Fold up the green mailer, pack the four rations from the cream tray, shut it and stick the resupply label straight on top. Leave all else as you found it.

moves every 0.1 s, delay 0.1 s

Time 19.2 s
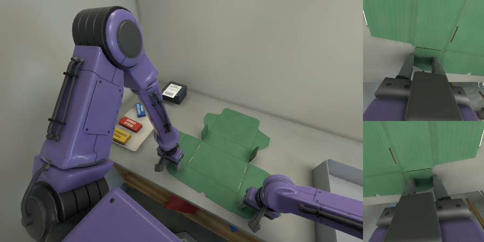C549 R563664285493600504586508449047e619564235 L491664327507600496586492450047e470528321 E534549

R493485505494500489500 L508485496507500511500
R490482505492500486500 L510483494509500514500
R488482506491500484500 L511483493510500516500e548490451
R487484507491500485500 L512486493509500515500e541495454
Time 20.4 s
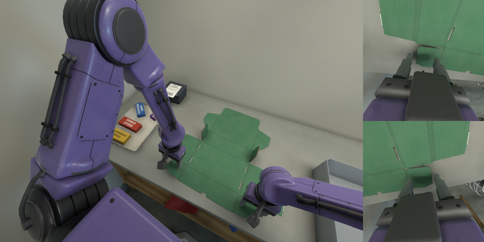C549 R564658284497600502586503449057e618559234 L491657327503600498586497450055e469522316 E534549

R501511499506500511500 L497512500
R500505500503500505500
hold
R501500499
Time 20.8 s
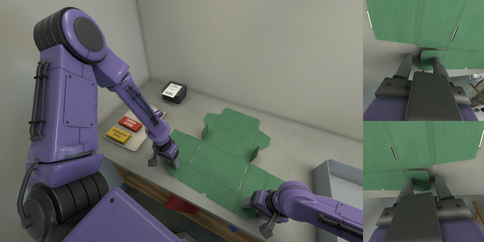C549 R565662284481598511584522451057e624567223 L490662327519597488584478451055e449531325 E534549

hold
hold
R496497503 L506497496
R492494506 L513494492500499500500
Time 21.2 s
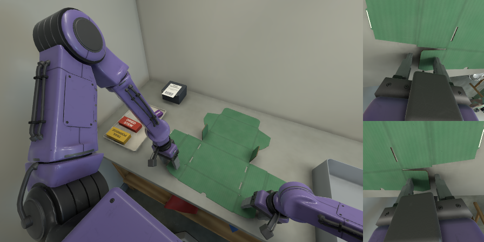C549 R565662284481597511584523451057e624567223 L489662328519597488584478451055e449531325 E534549

R489494508500499500500 L515494490
R490497507499499499500 L513496491
R491495505498499496500 L510495494503500504500
R491490505496500492500 L509491495504500507500
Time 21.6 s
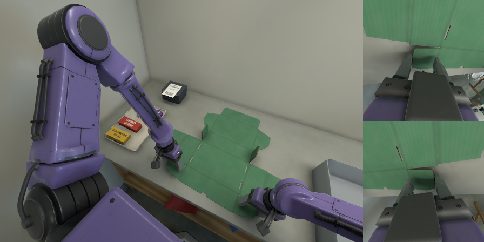C549 R562661286481598511584522451057e623566226 L493661325519598489585478451056e453529324 E534549

R488483507 L512484493504500506500
R485479509499500498500e492487513 L515479491501500502500
R482478510504500507500e501498497 L518478490496500493500
R481479511507500513488e509506484 L518479489493500487489
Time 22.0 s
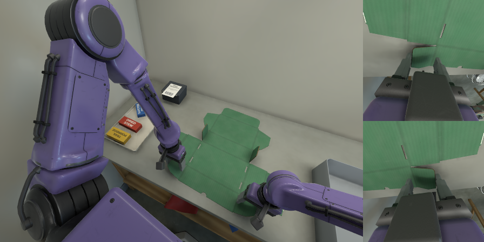C549 R560656287489599507586513450058e619561233 L495656324512599493586487451056e462523318 E534549

R480484512e506506491 L520484489493500488500
R478490513504500507491 L521490487496500493491
R477496514 L523497487498500497500
R478502513502500503493 L523502486498500497493
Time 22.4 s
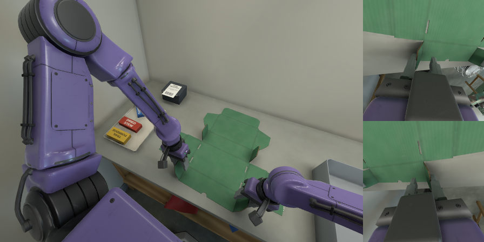C549 R554651290478597513584525452037e621562230 L502651320522597487584474452037e452523319 E534549

R479505514503500504500 L523506487498500496500
R478509513504500506500 L522509487497500495500
R478513513e493516515 L521514488
R480518511 L519518489498500497500
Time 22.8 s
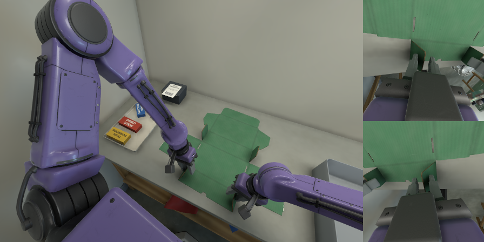C549 R547652295475596515583529452030e617563236 L509652316526596485583470452030e457525321 E534549

R485521509 L516521490
R489522507 L512521493
R493517504 L507516495
hold
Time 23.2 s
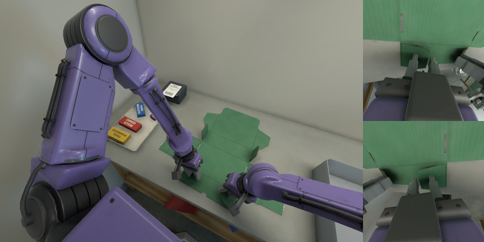C549 R541658298472595516582532453030e614568241 L514658313528595484582468453030e464529324 E534549

R501496499 L499496500
R506483496500500501500 L494483503
R515467492500500500500e513482478 L486467509
R525456487499500498515e516476469 L477457516501500501515
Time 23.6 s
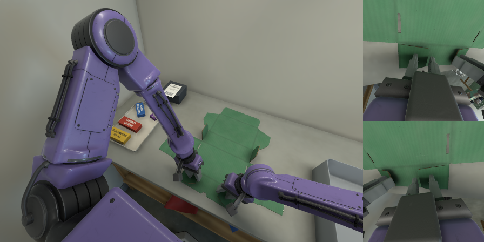C549 R541658298472595516582532453030e614568242 L515658313528595484582468453030e465530323 E534549

R541455484497500495500e517473462 L467456528503500505500
R556462484495500492500e516475459 L459463541505500508500e451478478
R570477487493500490500e515483460 L455478555506500511500
R580493492493500489500e512492466 L455493567506500512500
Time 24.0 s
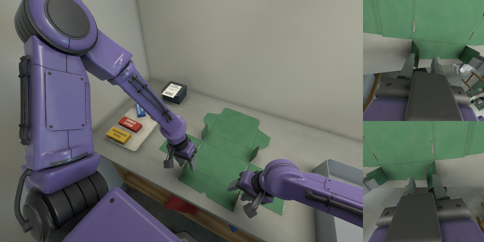C549 R552645294476596515583528452045e620560231 L506645320525596486583472452045e449522318 E534549

R584510499493500489500e510503475 L458510573506500511500
R584524504494500491500 L463523576505500510500
R578534507496500493500 L468533572504500507500
R570538508497500495500 L473538566503500505500
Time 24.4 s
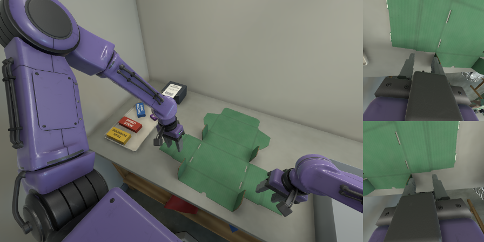C549 R577646293487599508586516451045e624560221 L492646342514599492586484451045e443524319 E534549

R554534508 L480535552
R539527506 L486528537502500502500
R522517503e501512501 L492517521
R511508501500500499500
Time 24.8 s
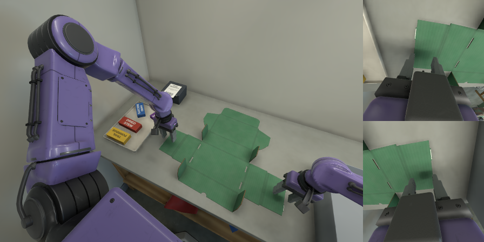C549 R596657295490599505586511450045e625565220 L485657359510599494586488451045e443535327 E534549

hold
hold
hold
hold
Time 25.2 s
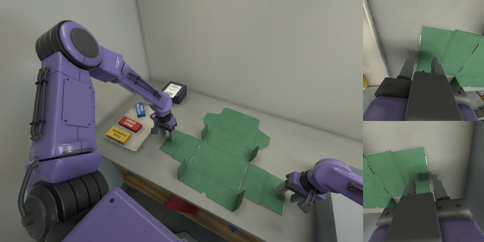C549 R599658296491599505586510450045e625567221 L484658362509599495586489451045e443537329 E534549

R499508501 L501508501
R498515502 L502514500
R498518502 L502517500
R497515503 L503515500
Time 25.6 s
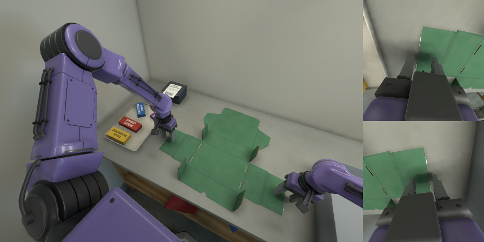C549 R599661296491599505586510450045e625568222 L484661362509599495586490450045e444538330 E534549

R496509503 L504510498
R494504503 L506505496
R493502504 L507502495
R492502505 L508502495
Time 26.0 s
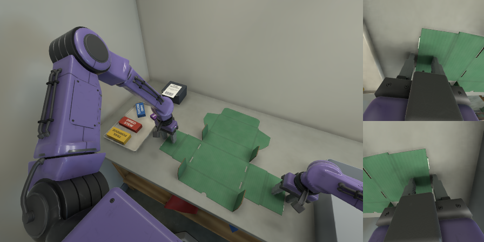C549 R598664297492600505586510450045e624569224 L486664362509600495586490450045e447540331 E534549

R493502504 L507502496
R495501503
R497497503499500498500 L504497498501500502500
R496492503497500496500e496495509 L505492497502500505500
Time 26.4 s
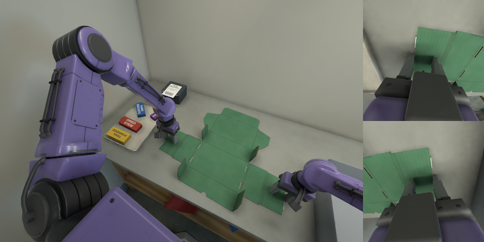C549 R596664298492600505586509450046e624569226 L487664361508600496586491450046e449540331 E534549

R494485504494500490500e491487518 L507485496506500510500
R491480504491500485500 L509479495509500515500
R488477506489499481500 L512477492511500519500
R485477508488500479500 L514478491512500520500e573479464
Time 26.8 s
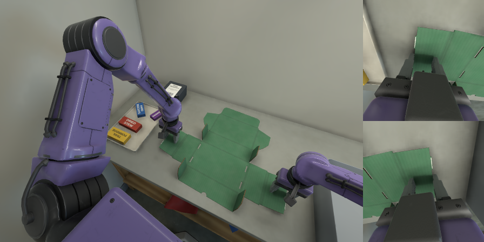C549 R596660298505600497586494450047e621565230 L488659360495600503587506450047e459534328 E534549

R484480510489500481500 L515482491511500518500e565487464
R486484509492500486500 L513486493509500514500e546492471
R496490503500499498500 L504491499501500502500e503494493
R506496497507499512540 L494496504493500488540e454496516
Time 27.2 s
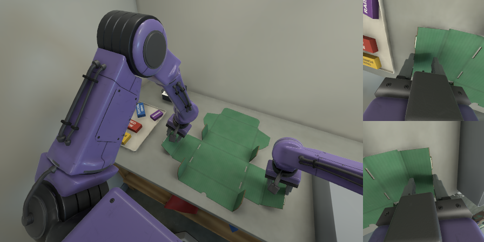C549 R592653301526595485583470452046e611557244 L491653359474595515583530453046e481528317 E534549

R509510495515500526540 L491510506485500474540e409510539
R507522495520500534527 L492522504480500466539
R503526497520500533500 L496527502481500467500
R503523499517500526500 L497524502485500473500
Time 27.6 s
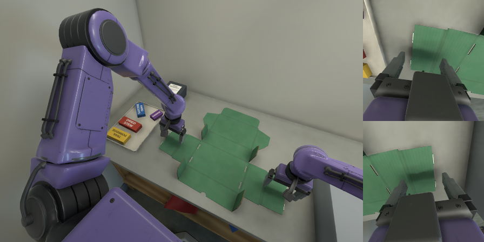C549 R594657299500600499587500450092e619562233 L489656360499600499587500450091e461530325 E534549

R503515500511500516500e513526469 L498516501491500482500
Re506515484
hold
hold
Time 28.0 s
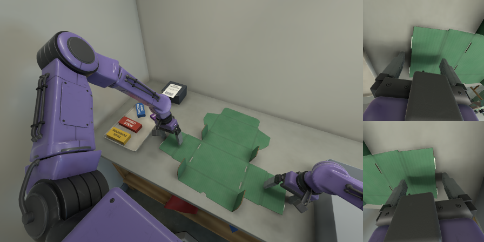C549 R595662299481598511585522452092e625571220 L488662360519598489584478451091e438543331 E534549

hold
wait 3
R495500502 L504501498
R490500505 L507500496
R488500507 L510501495
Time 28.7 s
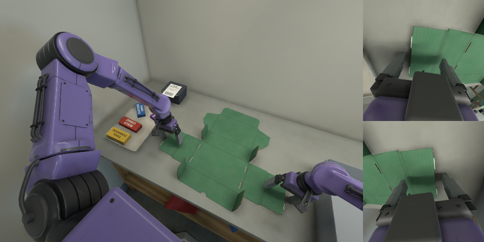C549 R594662299481598511585522452092e625572220 L488662360519598489584478451092e438543331 E534549

R489499507 L510500494500500500500
R492493505499501498500 L509494495501500502500
R493486504498500496500 L509486495502500504500
R491479505496500492500 L510478495504500508500
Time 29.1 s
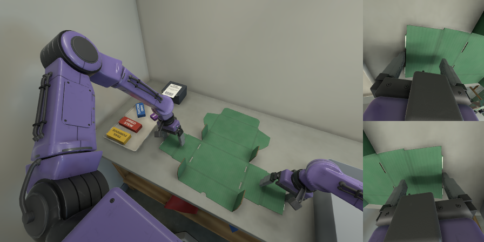C549 R591661301482598511585521452092e624571223 L491662358519598489585478451091e441542331 E534549

R486475507494500490500 L514474492506500510500
R481474510494500490500e485478528 L519474489506500510500
R477476513495500493500e485482526 L522476487505500507500
R474479516498500498500e488489520 L526479485501500502500
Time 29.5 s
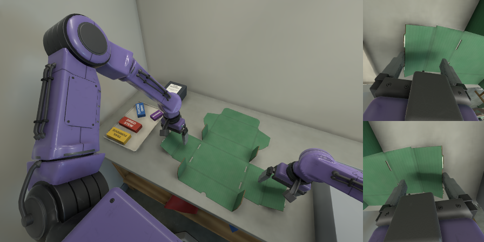C549 R588654303492600505586509450093e621564230 L495654357508600495586490450093e452532327 E534549

R471482518501500503500e491494515 L528482483498500497500
R468487519504500507500e494501511 L532487481496500493500
R467494519506500510500 L532494481495500490500
R477509513 L523508487495500492500
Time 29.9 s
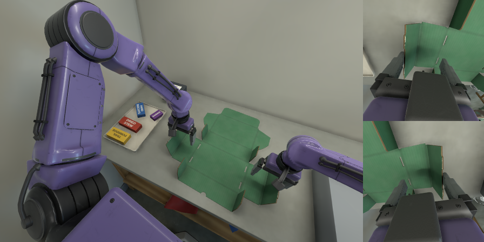C549 R580648308493600504586509450093e618561235 L503648352508600495586491450092e456527323 E534549

R490522506 L510522494497500496500
R501534500498500496500 L499534501502500504500
R505540497493500489500e486511523 L495540504507500511500
R505537497491500486500e481508528 L496537503509500514500
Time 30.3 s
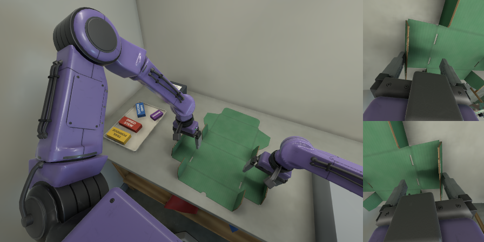C549 R575652311487599507586515450093e617564238 L508652349513599492586485451092e458531326 E534549

R503530498492500487500e481507526 L497531502508500513500
R502519499495500491500e487505517 L499522501
R501508500 L499515500503500504500
R500494500499500497500
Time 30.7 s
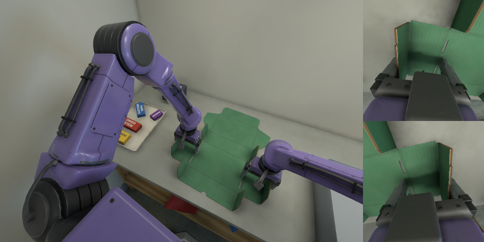C549 R575662310501600499587498450093e610566246 L507663349498600500587502450092e475534324 E534549

R498481501
R495470504501500502500
R490462507503500506500e506484489 L500505500
R482458511506500510500e508487487
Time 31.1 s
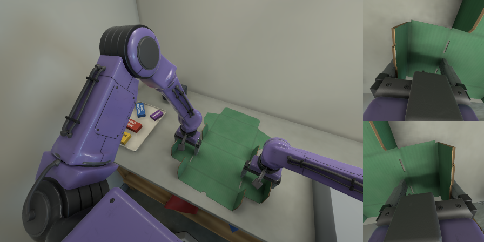C549 R575659310504600498586496450092e610564247 L507664350498600501587502450092e476535325 E534549

R475457516508500513500e508490487
R468462520509500515500e506496491
R464467523509500516500
R461476524509499516500
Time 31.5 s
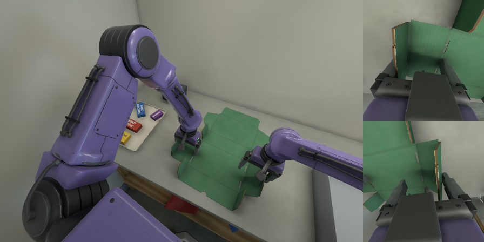C549 R568645314491599506586510450093e612560243 L507664350498600501587502450091e476535325 E534549

R463483523508500514500
R478482514504500507500
R495475504500500499500e497488500
R509466496496500493500e495477498
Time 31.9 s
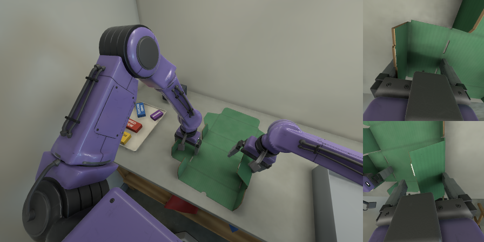C549 R557638320477596514583527452092e612561244 L507664350499600501587502450091e476535325 E534549

R514462493494498490500e493473498
R510472496495491490500e491481503
R503486501497481491500e490493509
R494500506498465492500e488508517
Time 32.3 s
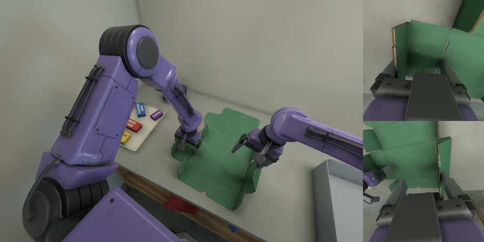C549 R560627319485598509586518453092e610554244 L507664350499600501587502450091e476535325 E534549

R489508511499451491500e484515523
R486513513499441490500e480520527
R484517515500437490500e479522526
R483525515500438492500e479527525
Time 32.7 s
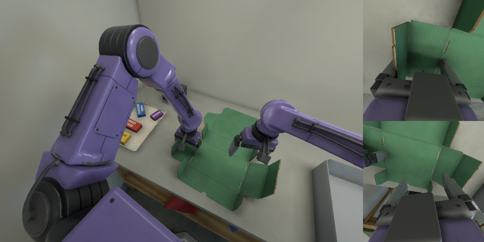C549 R557628321492600502600508497092e605557250 L507664350499600501587502450092e476535325 E534549

R483534515500440494500e480534523
R483545515500444496500e480540521
R484554514501450498500e481544517 Le505503500
R486560512501460500500e482544514
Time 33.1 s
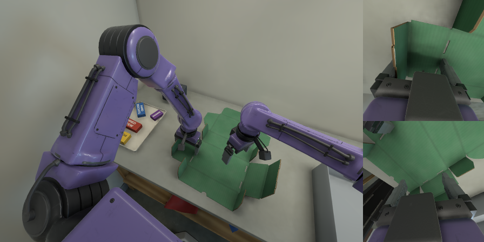C549 R552638326500600499580501560092e598567258 L507664350499600501587502450092e476535325 E534549

R490561509501471500500e485542508
R494552505501482500500e489534504
R497541503
R500529501
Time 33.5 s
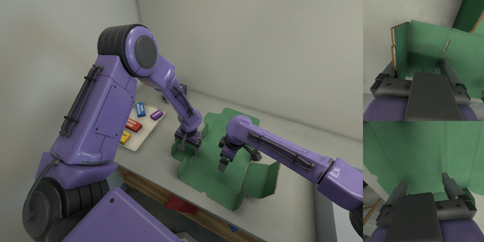C549 R548656329500600499552500585092e593580262 L507664350499600501587502450092e476535325 E534549

R500520500
R501515501
R500512500
R501509501
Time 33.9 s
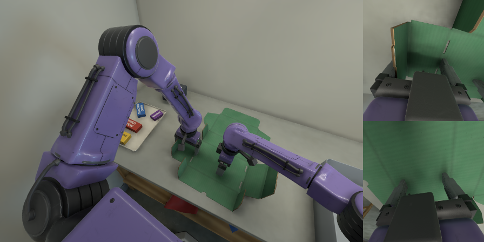C549 R547664329500600500550500587092e591585262 L507664350499600501587502450092e476536325 E534549

hold
hold
hold
L500492501501500503500
L501479502501500503484
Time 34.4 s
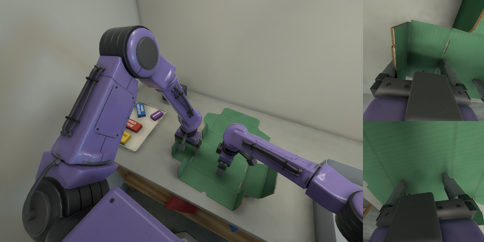C549 R547664330500600500550500587092e591585263 L507664350499600501587502450092e476536326 E534549

L503466501499500500500
L507458499497500495489
R500508500 L512457496494500490500
L519459491492500486496
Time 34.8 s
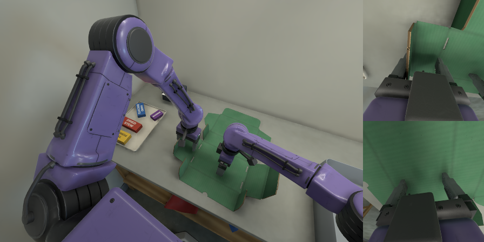C549 R548664330500600500550500587092e591585262 L507656350498600501587502450066e473530323 E534549

L527464486491500484500e453495504
L533470482490500484500
L538479480490500485500
L537485480492500487500
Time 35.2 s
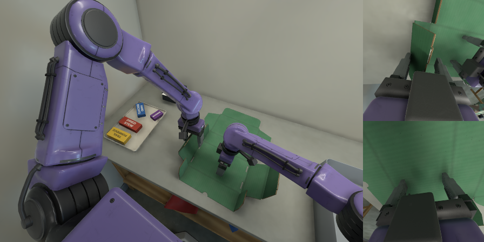C549 R548664329500600500549500587092e591585262 L515643346514599492586484451062e458527323 E534549

L523483488496500493500
L506475498501500500500
L492465506504500507500
L486461509506502510500
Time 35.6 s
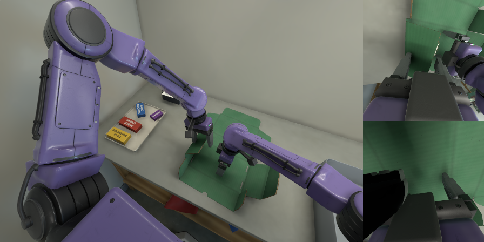C549 R547664329500600500549500587092e591585262 L523637341523596487584473452062e455527323 E534549

L486471504506510509500
L487485496506521507530
L485499486506537505500e490498498
L483507478507552505500e486502502
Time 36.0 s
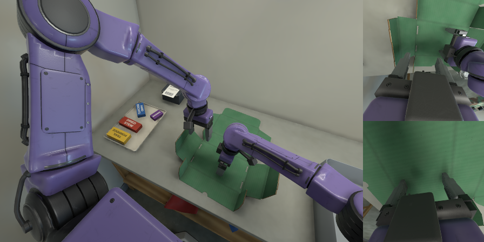C549 R547664330500600500549500587092e591585262 L518627342513599492581485443082e454520316 E534549

L480510474508561505500e484504504
L480512472508565504500
L479516473507563504500
L479521474506559503500
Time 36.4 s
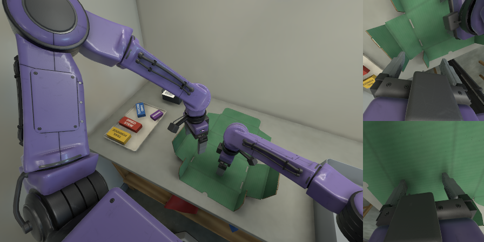C549 R548664329500600500549500587092e591585262 L513629334504600495534494406092e450520317 E534549

L478528475504553502500e490512511
L477533477502546501500
L480532481500537500500
L484526486500527500500
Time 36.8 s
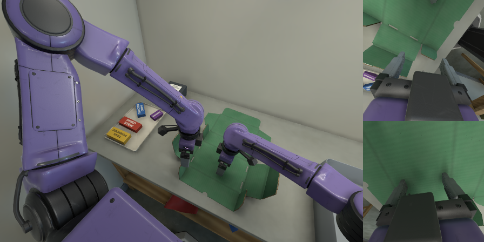C549 R547664329500600500550500587092e591585262 L506637325500600500473500404092e446523320 E534549

L491516492500517500500
hold
hold
hold
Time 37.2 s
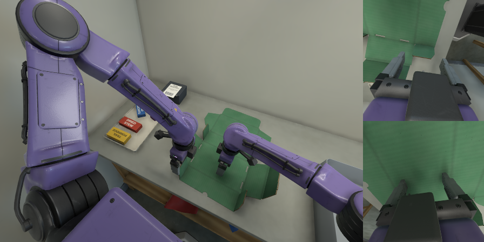C549 R548664329500600500549500587092e591585262 L502644321500600500450500413092e446526322 E534549

L500501501
hold
R499509500 L500503502
R499511500 L501507502
R499512500 L502513503
R499514500 L502520502
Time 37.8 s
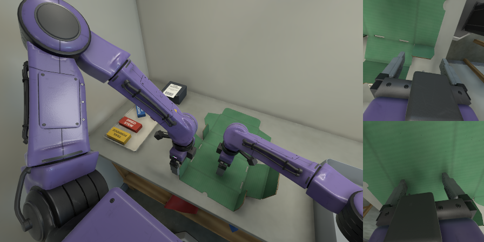C549 R548664330500600500549500587092e591585262 L502644322500600500450500414092e446527323 E534549

R499515500 L503525502
L503528502e519514511
L503526502
L503522503
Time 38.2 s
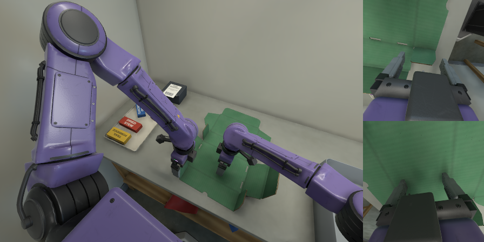C549 R548664330500600500549500587092e591585263 L502651322500600500450500413092e452529326 E534549

L503515504
L504509506
L504503508
L505498510
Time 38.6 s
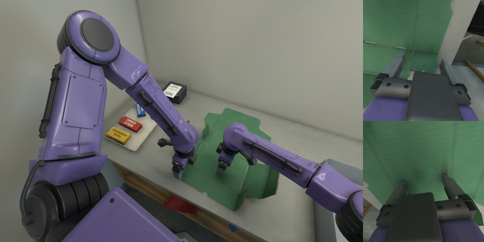C549 R548664330500600500549500587092e591585263 L503657322500600500450500413092e456533328 E534549

L505494511
L506491511
L508488513
L510485516
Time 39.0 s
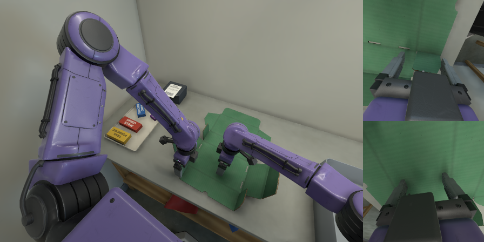C549 R548664330500600500550500587092e591585263 L504655325500600500450500413093e455533328 E534549

L512484520
L514485524
R499515500 L516487528
L518490530
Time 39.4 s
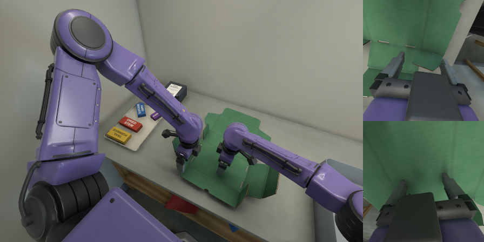C549 R548664330500600500550500587092e591585263 L507650329499600499450499414094e452532328 E534549

L519494532
L519498532e505510506
L518503531
L517508530
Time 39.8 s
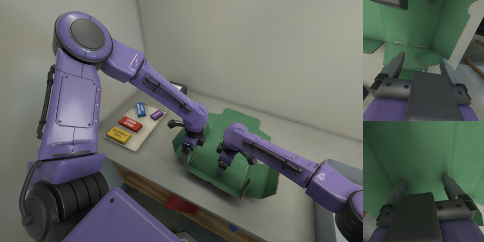C549 R548664330500600500550500587092e591585263 L512646336499600498450498414093e452534329 E534549

R500508500 L515510526
R500495500 L512512521
R501475500e507486499 L508511515
R501450500e511474496
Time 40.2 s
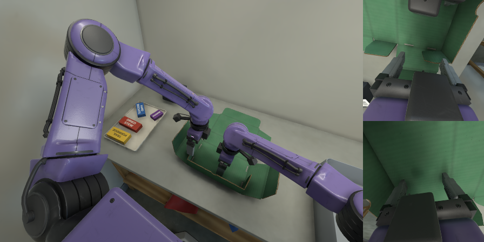C549 R548664329500600500550500587092e591584262 L516646344499600498450498414092e455537330 E534549

R498437492499500501500e515467493
R491445477497500502500e516468492
R485464467495500502500e514475491
R483480463494500502500e513484491 Le502499499
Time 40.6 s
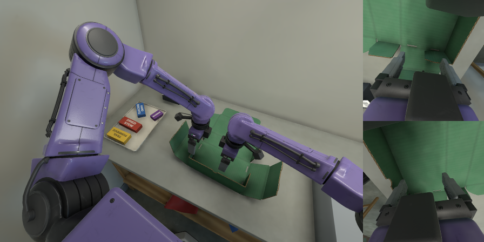C549 R547648327499600500550501587092e595576261 L518647345499600499450498414092e456538331 E534549

R485491468495500502500
hold
hold
R499501498
